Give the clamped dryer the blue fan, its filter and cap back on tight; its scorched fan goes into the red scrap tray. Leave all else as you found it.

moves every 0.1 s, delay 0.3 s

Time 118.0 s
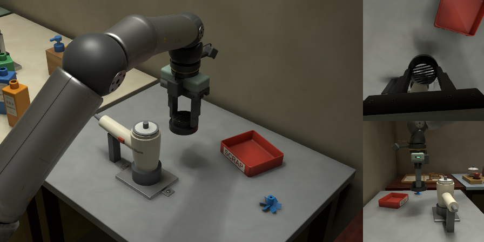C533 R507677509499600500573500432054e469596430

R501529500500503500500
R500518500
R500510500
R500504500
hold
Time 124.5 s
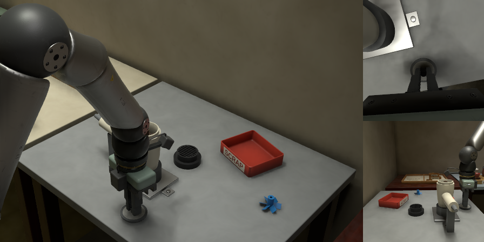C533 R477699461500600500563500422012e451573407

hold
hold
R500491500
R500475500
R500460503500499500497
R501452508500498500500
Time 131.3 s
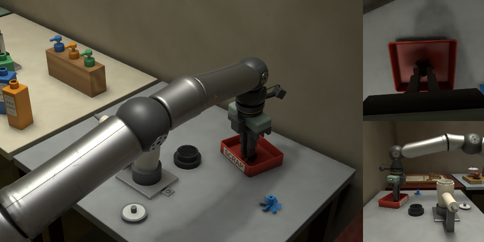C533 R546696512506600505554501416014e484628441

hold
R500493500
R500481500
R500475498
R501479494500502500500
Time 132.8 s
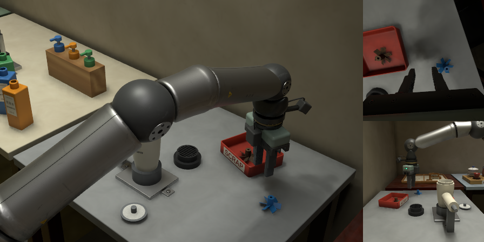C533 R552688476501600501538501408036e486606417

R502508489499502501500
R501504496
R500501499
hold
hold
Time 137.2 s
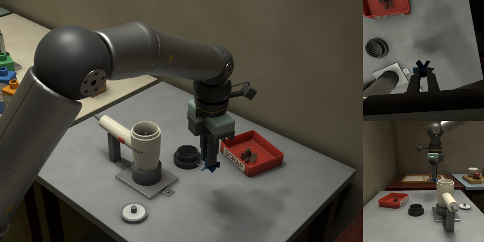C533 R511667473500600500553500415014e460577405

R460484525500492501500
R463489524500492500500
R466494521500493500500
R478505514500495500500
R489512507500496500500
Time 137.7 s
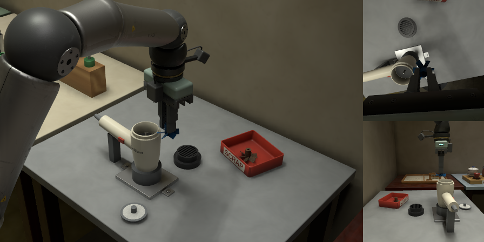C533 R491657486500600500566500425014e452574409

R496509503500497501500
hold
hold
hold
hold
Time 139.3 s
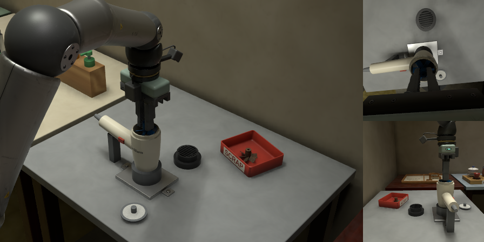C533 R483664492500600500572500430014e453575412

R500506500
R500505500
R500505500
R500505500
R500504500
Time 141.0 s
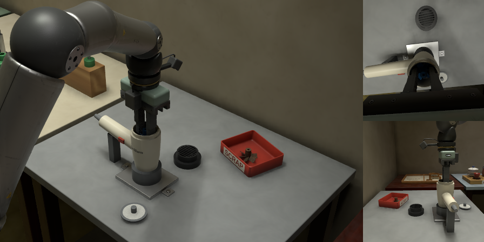C533 R483665492500600500572500430024e453575412

R493502466500503500500
R492510460500503500500
R493519459500503500500
R494527463500503500500
R494534470500503500500
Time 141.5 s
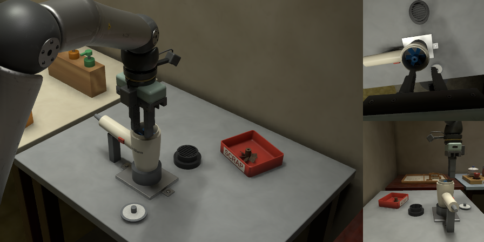C533 R480663479500600500569500428034e444569402

R495539478500503500500
R497542485500503500500
R499539491
R500530496499502500500
R499519499
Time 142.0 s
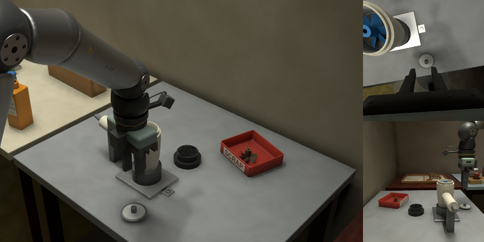C533 R477680463500600501565500424034e443568399

hold
R500501500
hold
hold
R500508500
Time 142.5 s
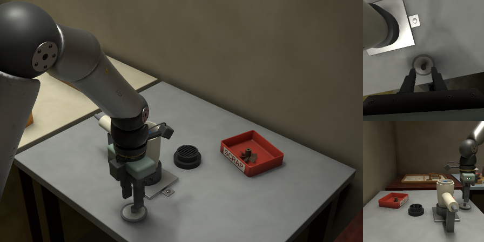C533 R476692461500600500563500422034e448570402

R500516500
R501516500
R500512501
R500507501
R500502500
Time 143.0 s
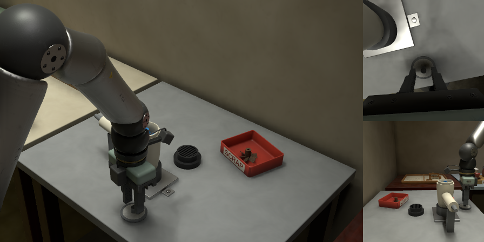C533 R477697461500600500563500422034e452572405

hold
R500500500501500500475
hold
hold
hold
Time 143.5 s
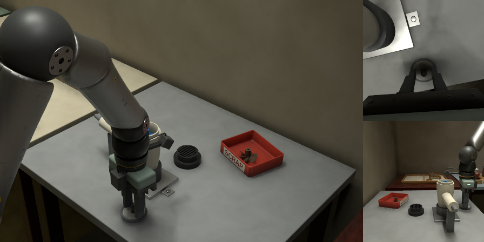C533 R477699461500600500563500422016e453573405

hold
R500500500500500500496
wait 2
R500487500
R500472500
R500460502500498500500
R501455505
R502453508499498500500
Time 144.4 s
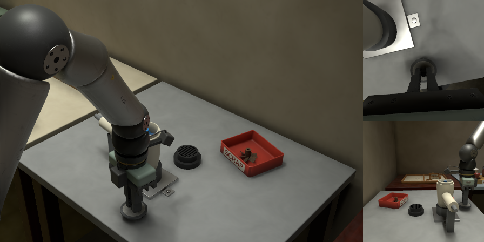C533 R477691461500600501563500422012e449571402

R502453512499497500500
R503455518500497501500
R504459524500497501500
R506467533500497500500
R507477540500497500500
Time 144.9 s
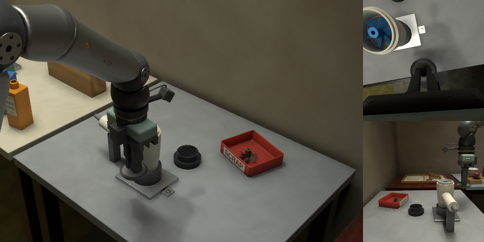C533 R478667467500600500567500425012e438566398

R508490542500497500500
R508501540
R506510529500499500500
R503513515500498500500
R501508505
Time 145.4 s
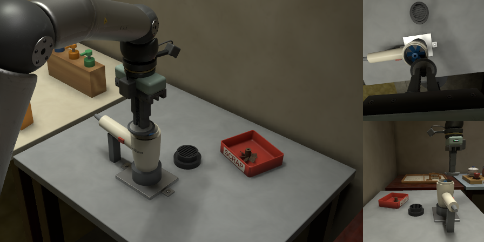C533 R482658489500600500571500429012e449572407

R500502502501500499500
hold
hold
hold
R500502499
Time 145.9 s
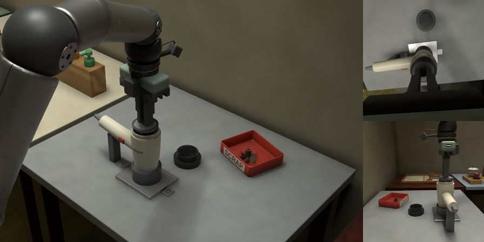C533 R482660492500600500571500430012e452574411

R501503499
R501504500
R500505500
R500505500
R500504500
R500503500
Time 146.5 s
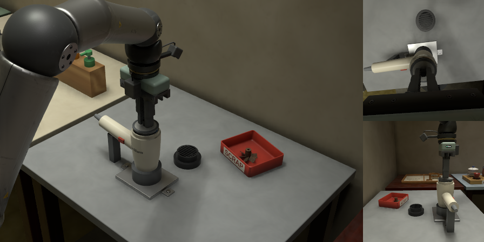C533 R483662492500600500571500430012e453575411

hold
hold
R500502500500500500514
hold
R500501500
hold
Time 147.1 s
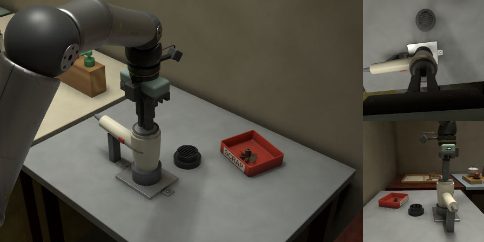C533 R483663492500600500571500430012e453575411

R500495500
R501486501
R508486506500500500540
R518495514500501500540
R528508521500502500532
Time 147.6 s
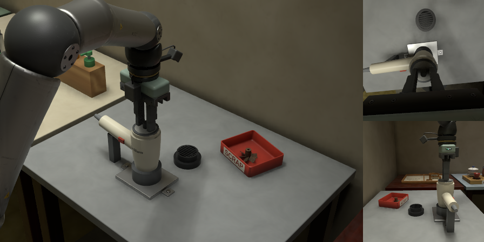C533 R483662492500600500571500430026e452575411

R534517525500502500500
R534525526500502500500
R532532524500502500500
R526538520500502500500
R520544516
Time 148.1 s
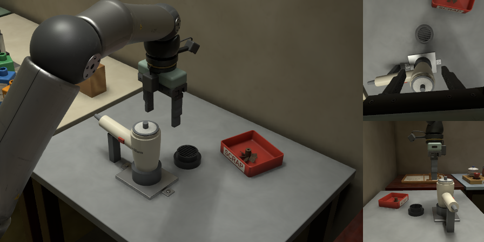C533 R496664501500600500569500428078e464586422

R513541510501502499500
R506533505
R502521501
R500510500
hold
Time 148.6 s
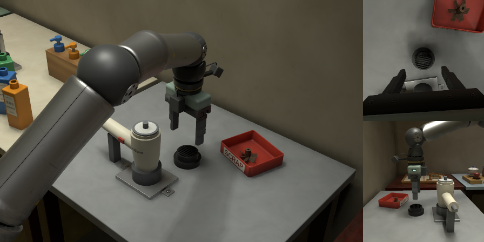C533 R508687510500600500567500426078e473600431

hold
hold
R500509500
R500518501
R500519501
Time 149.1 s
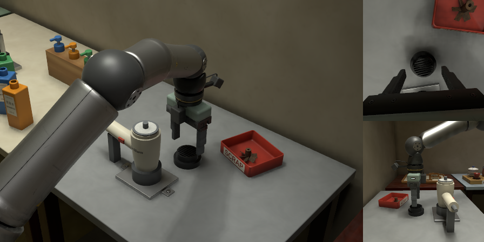C533 R508689510500600500567500426078e473601432

R500514501
R500508500
hold
hold
R500500500500500500460
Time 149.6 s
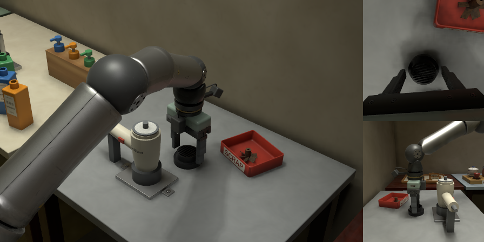C533 R508697510500600500567500426078e475604433

R500500500500500500460
R500500500500500500460
R500500500500500500490
R500500500500500500490
R500500500500500500490
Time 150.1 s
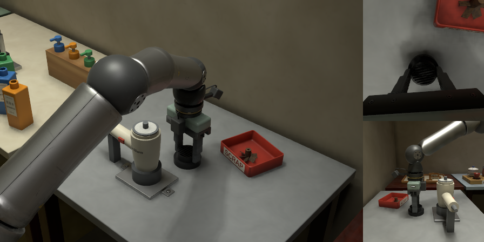C533 R508697510500600500567500426054e475604433

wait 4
R500485500500499500500
R499469500500497500500
R497456498500495500500
R496451496500493500500
R493448494500492500500
R489450492499491501500
R483453487499490501500
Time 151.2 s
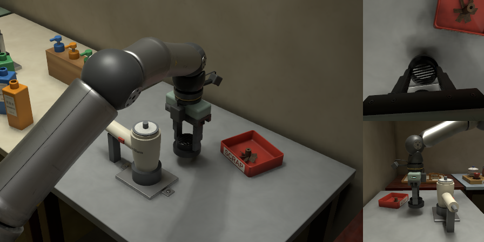C533 R507683510500600500571500430054e472597429

R477457482500491500500
R470465478500491500500
R466475474499491500500
R466489474499492501500
R469500477500493501500
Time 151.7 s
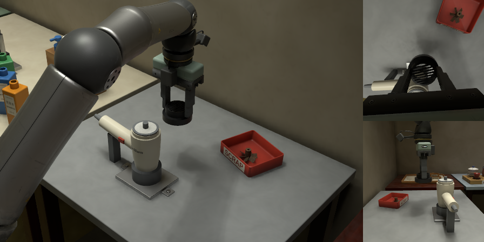C533 R496655501500600501583500445054e462583418

R481511486500495500500
R492515494
R499511499
hold
hold
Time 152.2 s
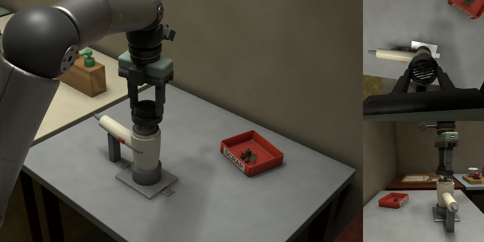C533 R483655492500600500589500454054e453574409

hold
R500501500
R500502500
R500503500
R500504500
R500505500
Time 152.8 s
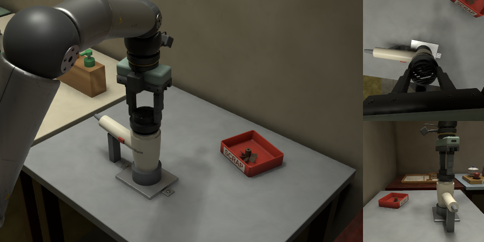C533 R483657491500600500589500454054e453574409

R500505500
R500505500
R500505500
R500504500
hold
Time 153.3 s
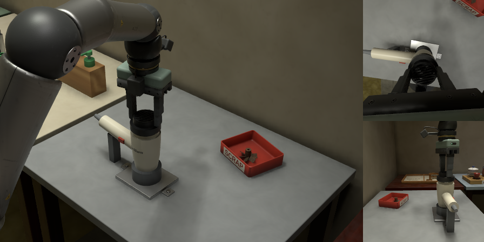C533 R483660492500600500589500454054e454575410

hold
R500501500500518500500
R500501500500537500500
R500501500500547500500
R500501500500552500500
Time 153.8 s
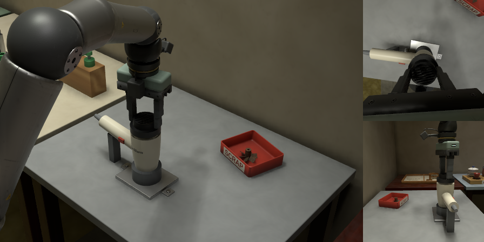C533 R483661492500600500583500444054e454575410

R500501500500554500500
R500501500500554500500
R500501500500554500500
R500501500500554500500
R500501500500554500500
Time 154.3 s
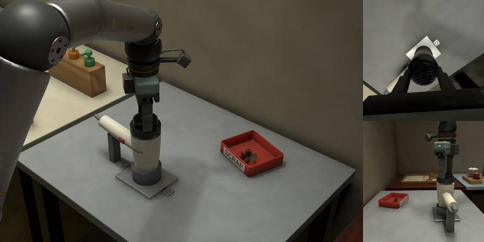C533 R483661492500600500490500401054e448573413

R500501500500554500500
R500501500500554500500
R500501500500555500500
R500501500500555500500
R500501500500554500500
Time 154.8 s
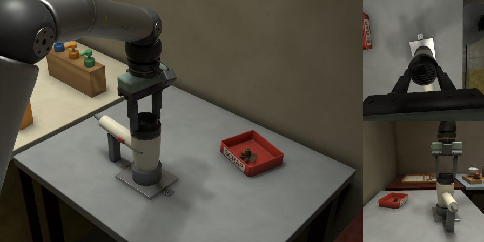C533 R483661492500600500409500459054e443572416

R500501500500553500500
R500501500500554500500
R500501500500554500500
R500501500500554500500
R500501500500554500500
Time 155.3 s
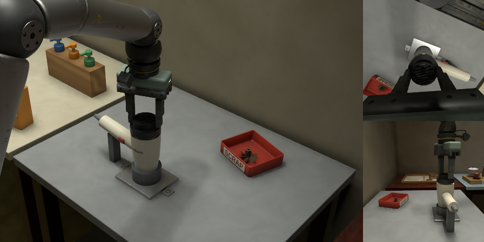C533 R483661492500600500413500549054e439572418

R500501500500555500500
R500501500500554500500
R500500500500554500500
R500500500499554500500
R500500500500554500500
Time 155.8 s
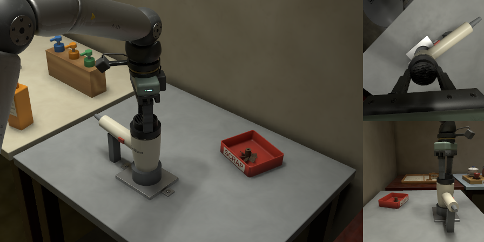C533 R483661492500600500498500600054e435572421

R500500500499554500500
R500500500499554500500
R500500500500554500500
R500500500500554500500
R500500500500554500500
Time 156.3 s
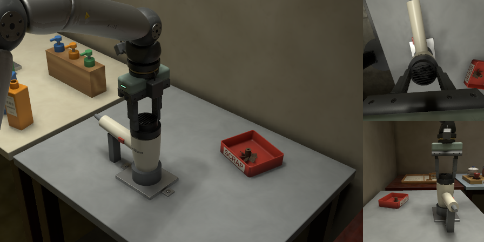C533 R483661492500600500586500552054e432572423

R500500500500551500500
R500500500500538500500
R500500500500525500500
R500500500500519500500
R500501500500517500500e489503510
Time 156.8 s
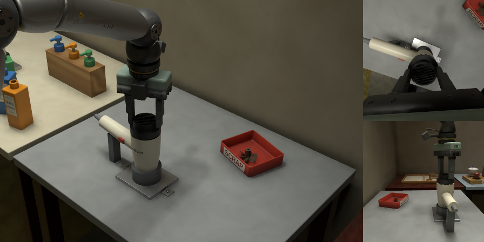C533 R483661492500600500591500458054e428572426

R500500500500515500500e479506518
R500500500500509500500
hold
hold
R500500500500500500514
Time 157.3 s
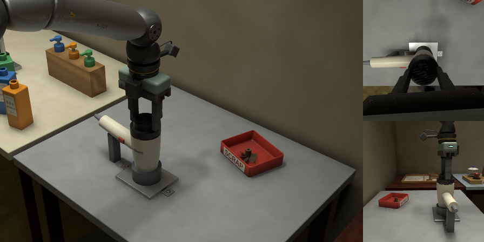C533 R483661492500600500577500437054e422574431

hold
hold
hold
R500500500500496500500
R500500500500480500500
R500500500500463500500
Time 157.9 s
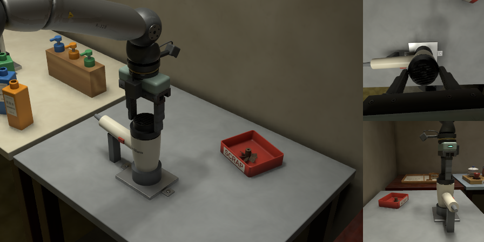C533 R483661492500600500577500436068e422574431

R500500500500452500500
R500500500500448500500
R501500500500446500500
R500500500500446500500
R500500500500446500500
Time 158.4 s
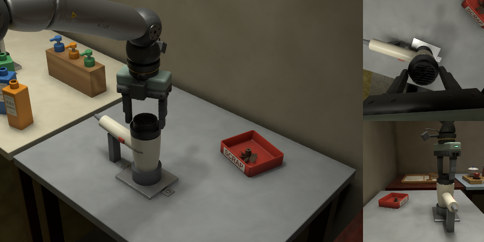C533 R483661492500600500600500491068e425573428

R500500500500446500500
R500500500500446501500
R500500500500446500500
R500500500500446500500
R500499500500446500500
